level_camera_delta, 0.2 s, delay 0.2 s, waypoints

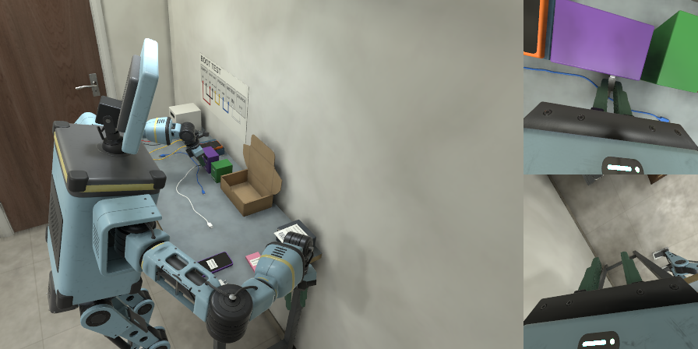R 176 941 659, 8 96 -26, -96 0 -28, 36. L -230 998 1496, 29 94 18, 52 0 -85, 11. Base. Camera 1907, 4 57 82, 100 -7 0

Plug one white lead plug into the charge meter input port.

R500500500500499500500 L498499499501500498489 B500500500
